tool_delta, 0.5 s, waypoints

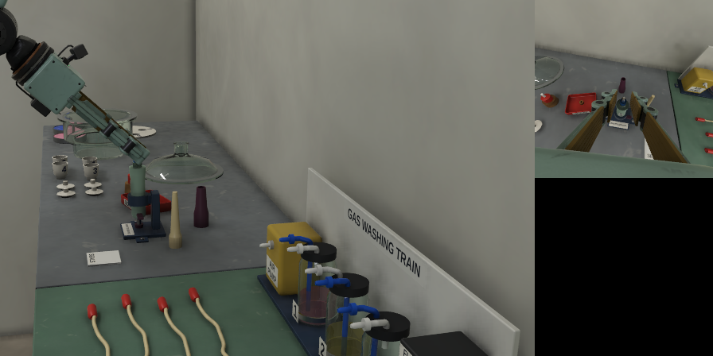R -258 348 1388, 69 69 24, 32 0 -95, 34. Camera 526, 1 28 96, 100 -2 0

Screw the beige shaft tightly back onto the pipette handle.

R543519475502479492511
